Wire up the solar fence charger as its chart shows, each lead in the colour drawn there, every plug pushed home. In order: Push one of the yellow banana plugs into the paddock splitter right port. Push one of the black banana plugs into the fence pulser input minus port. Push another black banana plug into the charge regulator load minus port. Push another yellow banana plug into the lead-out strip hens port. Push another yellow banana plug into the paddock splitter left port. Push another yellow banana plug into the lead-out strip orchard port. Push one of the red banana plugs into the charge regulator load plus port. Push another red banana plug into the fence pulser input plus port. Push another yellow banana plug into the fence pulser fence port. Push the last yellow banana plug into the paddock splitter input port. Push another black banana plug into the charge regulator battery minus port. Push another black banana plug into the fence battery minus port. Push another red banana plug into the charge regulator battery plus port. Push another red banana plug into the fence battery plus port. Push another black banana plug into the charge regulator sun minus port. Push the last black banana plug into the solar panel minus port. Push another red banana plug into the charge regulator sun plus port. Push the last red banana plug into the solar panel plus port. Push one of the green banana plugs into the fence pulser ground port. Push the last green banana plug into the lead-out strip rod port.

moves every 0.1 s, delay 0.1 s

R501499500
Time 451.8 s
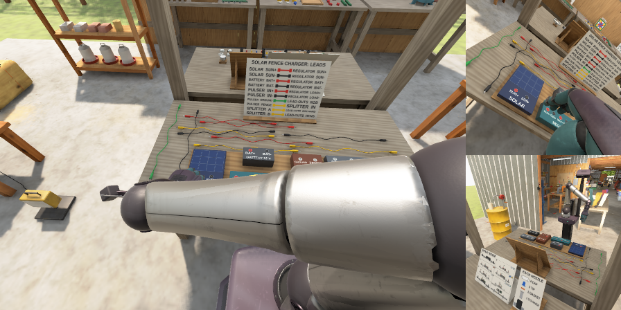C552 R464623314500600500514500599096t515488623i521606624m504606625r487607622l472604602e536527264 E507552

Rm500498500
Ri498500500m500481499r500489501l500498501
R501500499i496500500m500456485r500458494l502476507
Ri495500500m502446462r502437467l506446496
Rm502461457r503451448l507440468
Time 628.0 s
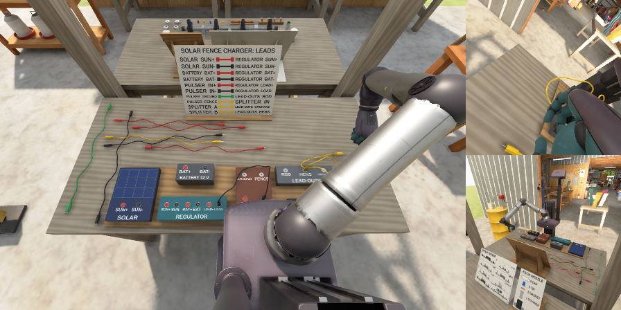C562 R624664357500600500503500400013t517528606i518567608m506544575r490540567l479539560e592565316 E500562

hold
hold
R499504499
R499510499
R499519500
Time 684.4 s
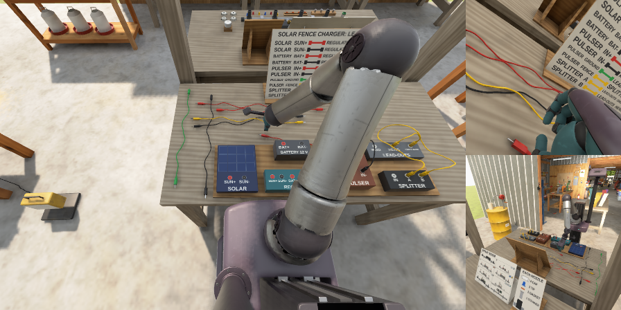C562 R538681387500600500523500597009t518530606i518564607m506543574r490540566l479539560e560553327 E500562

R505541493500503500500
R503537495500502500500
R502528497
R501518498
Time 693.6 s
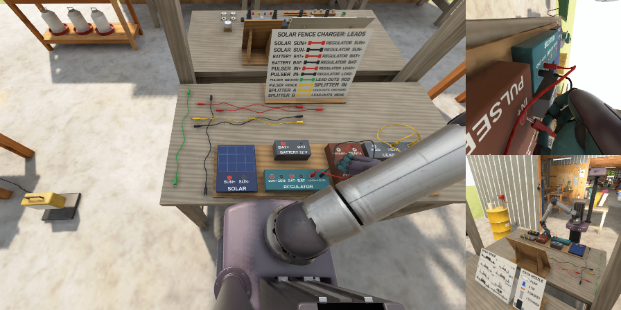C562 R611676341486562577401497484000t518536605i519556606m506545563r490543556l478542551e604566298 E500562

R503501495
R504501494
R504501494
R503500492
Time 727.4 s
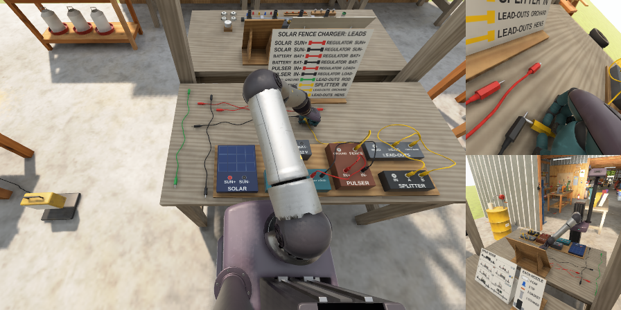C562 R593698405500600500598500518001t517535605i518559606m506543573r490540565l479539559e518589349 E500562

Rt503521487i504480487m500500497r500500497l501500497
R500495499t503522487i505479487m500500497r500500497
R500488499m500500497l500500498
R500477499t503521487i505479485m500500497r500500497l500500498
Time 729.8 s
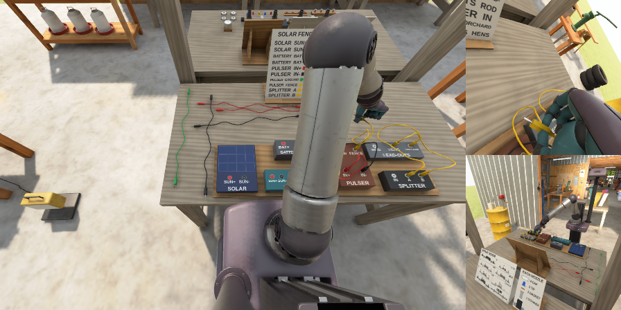C562 R630651368516596477582500557000t518537605i518558608m506545563r490542556l478542551e542545324 E500562

R541501456483463482500
R540504456485462481500
R541506454487463479500
R544510450489463478500
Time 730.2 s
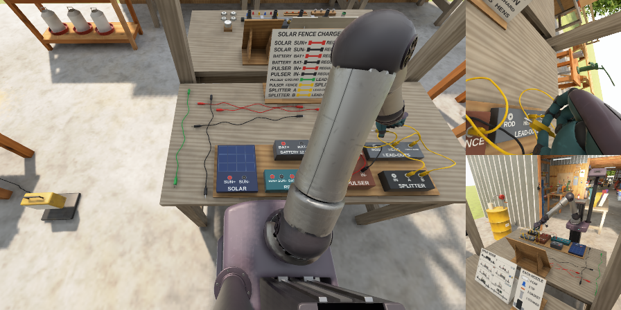C562 R646651353547584474549499587000t518537605i518558608m506545563r490542556l478542551e551544320 E500562

R546515447492465478500e537526519
R549521445495468480500t503520487i505478482r500501500e552537520
R549527445497473483500
R542533453499480487500
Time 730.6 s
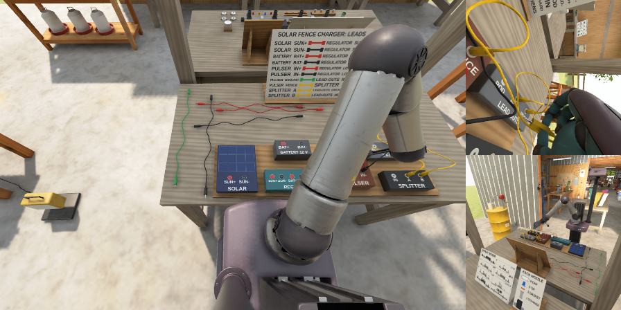C562 R663657336573568490513500599000t518537605i519558608m506545563r490543556l478542551e566555326 E500562

R532537464500486491500
R518533479
R508526490
R501515497
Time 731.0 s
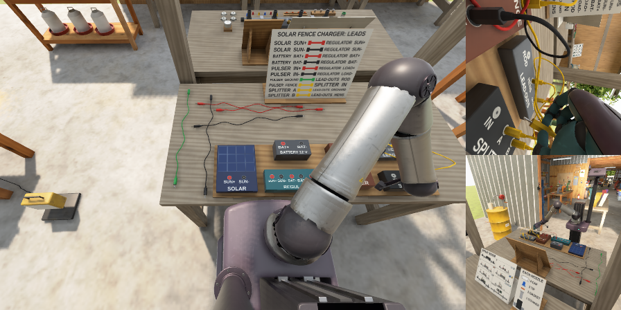C562 R671668327579562499501500600000t518537605i519558608m506545563r490543556l478542551e581568328 E500562

hold
R499501499
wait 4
R498499499t502520488
hold
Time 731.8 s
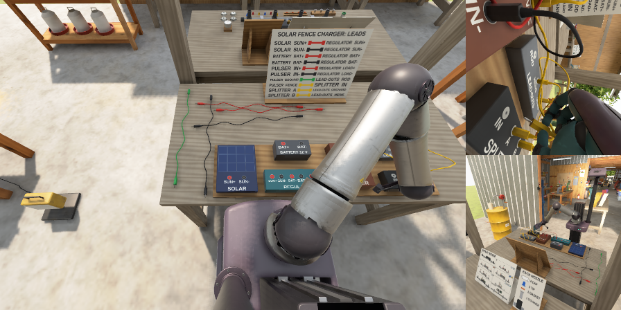C562 R671670327579562499501500600000t518537605i519558608m506545563r490543556l478542551e582570329 E500562

hold
hold
R501504500
R503510501
R503516501
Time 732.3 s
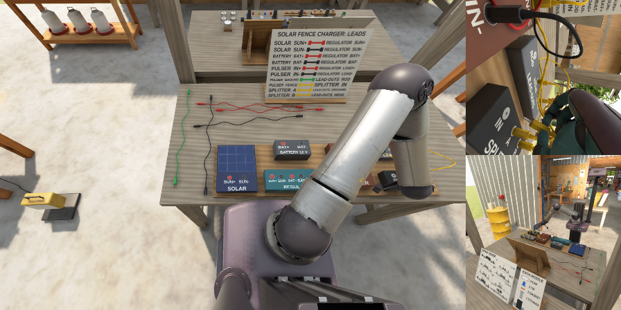C562 R671671327579562500501500600000t518537605i519558608m506545563r490543556l478542551e583571329 E500562

R503517501
R501514500
R500510500
R499506499t502520489i505478481
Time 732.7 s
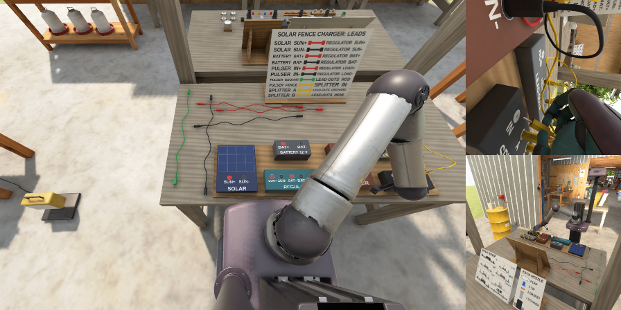C562 R672677328579562499501500600000t518537605i519558608m506545563r490543556l478542551e585575330 E500562

R499503499
hold
hold
R498501498
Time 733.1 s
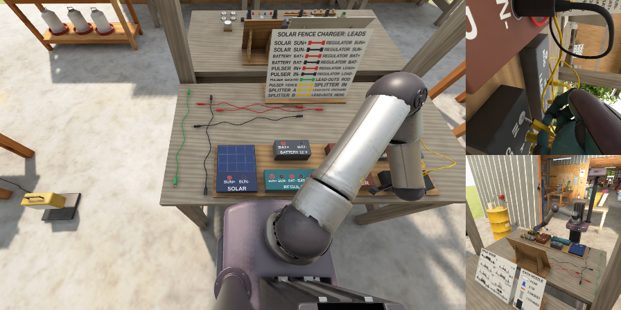C562 R672678328579562500501500600000t518537605i519558608m506545563r490543556l478542551e585576330 E500562

R497501497
R495501496
R494501495
R494501495
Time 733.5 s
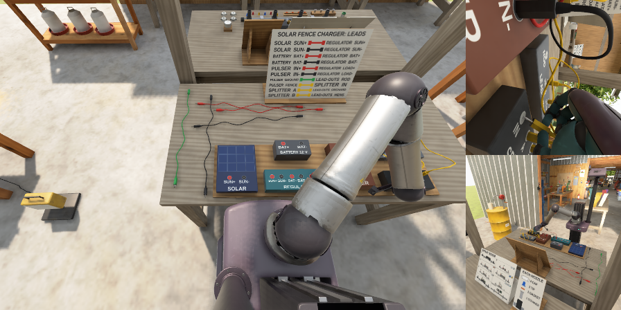C562 R671678327579562500501500600000t518537605i519558608m506545563r490543556l478542551e585576330 E500562

R493501495
R493500497
R490500497
R489500499
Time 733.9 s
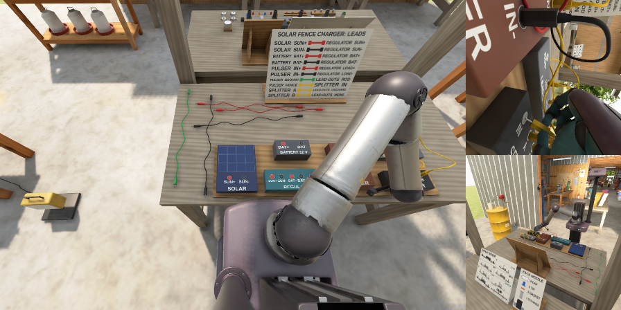C562 R670678326579561500501500600000t518537606i518558608m506545563r490543556l478542551e585576330 E500562

R488501499
R488502500
R488503499
hold
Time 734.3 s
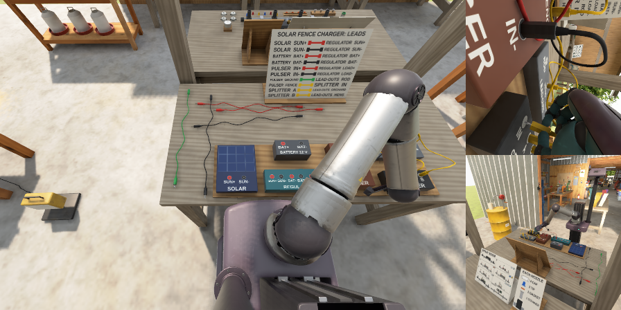C562 R667678327579561500501499600000t516536607i518558607m506545563r490543556l478542551e583575331 E500562

hold
R495502498
Rt506521486i506478481
hold
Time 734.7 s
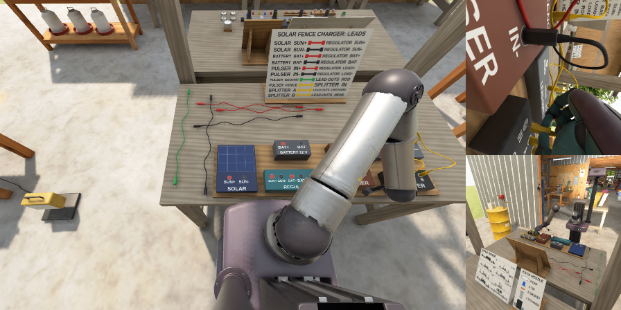C562 R666678327579561500501499600001t515536607i518558607m506545563r490543556l478542551e583575331 E500562

hold
R494502498
R493502497
R494503497
R498504497
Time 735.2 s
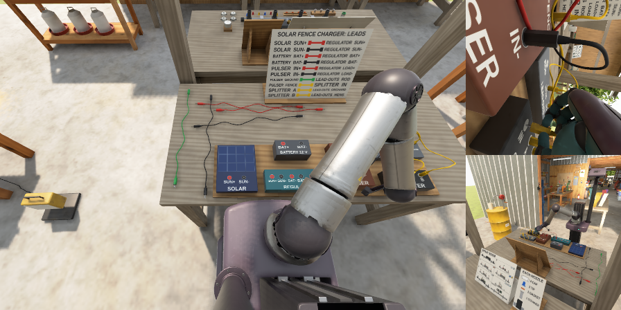C562 R665678327579561500501500600001t516536607i518558607m506545563r490543556l478542551e582575331 E500562

R500505497
R500507497
R500508497t505522485i505479483
R499509496
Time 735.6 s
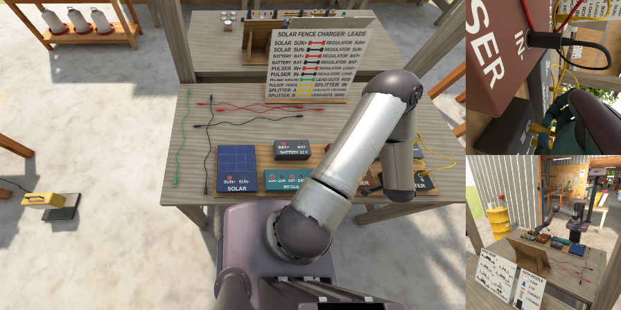C562 R666679327579561500501499600001t516535607i519558606m506545563r490543556l478542551e584576331 E500562

R499509496
R499509496
hold
hold
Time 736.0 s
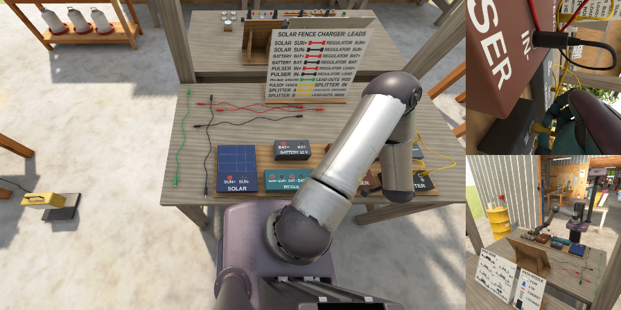C562 R666680327579561500500499600001t515536607i519558606m506545563r490543556l478542551e584577331 E500562

R499504496t505517490i504483489
R500503496t502506497i501493497
R500501496t500499500i500501500
R501500496t500497500i500503500
R501499496t500494500i500504500
R501498497t501491502i499507501m500499505r500498503l500498504
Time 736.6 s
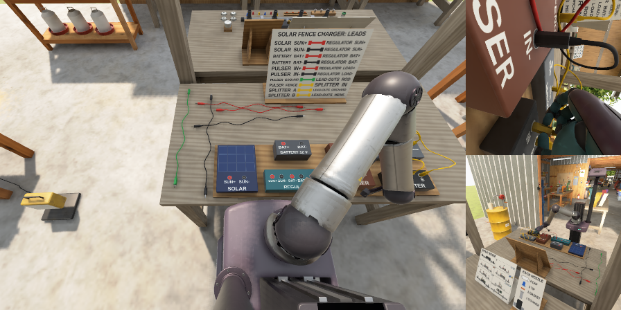C562 R666680326579562499501500600006t515533607i518561606m506545563r490543556l478542551e584577331 E500562

Rt501494501i498507501m500498507r500499503l500499503
R500498499t501497499i498506501m500498508r500498506l501498505
Ri500502501m500500506r500500505l501499503
Rt501500499i500499500m500500503r500500505
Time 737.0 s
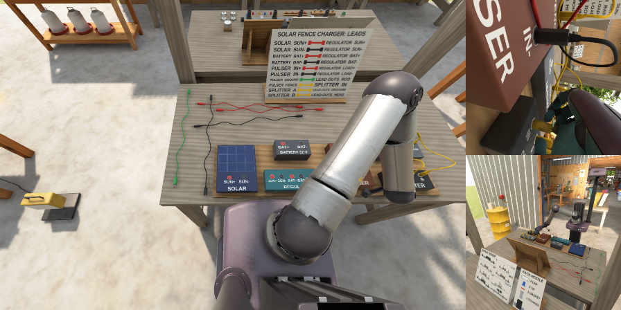C562 R666680326579562499501500600014t517527607i517569608m506543571r490541562l478539556e584577331 E500562

Ri500498500m500500503r500500504l500500502
Rm500500503r500500505
Rm500501504r500499505l500500502
hold
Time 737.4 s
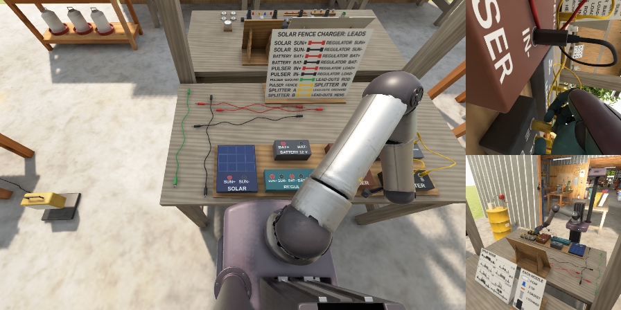C562 R666680326579562500501500600014t517527606i517567608m506543574r490540568l478539558e584577331 E500562

Rl501500501
Rr500499501l501500501
Rr500500499
R496496500m500500501r500500499
R491490500r500501498
R487480499r500500498
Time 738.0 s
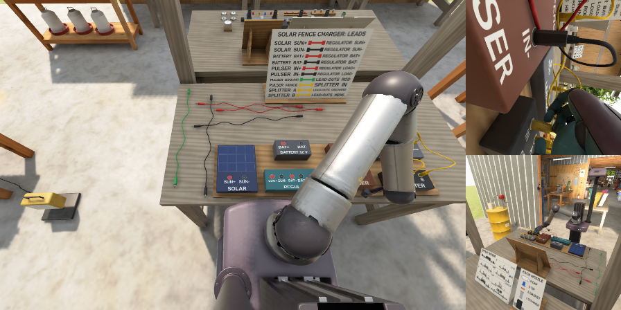C562 R665679326579562500501500600014t517527606i517567608m506543575r490540568l479539559e583575331 E500562

R486470499m500500499
R488454499500500501500r500500499
R490441501500499503500
R482439512500499504500
